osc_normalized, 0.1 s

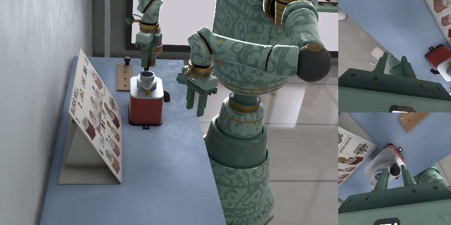R 416 -35 969, 0 0 -100, -67 -74 0, 34. L 376 318 984, 0 0 -100, 31 -95 0, 37. Base. Camera 878 1327 1677, -32 -78 -54, -94 33 8

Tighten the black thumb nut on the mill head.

[-0.001, 0.000, 0.003, -0.001, 0.000, 0.359, 0.38, 0.000, 0.000, 0.000, 0.000, 0.000, 0.000, 0.33, 0.000, 0.000, 0.000]
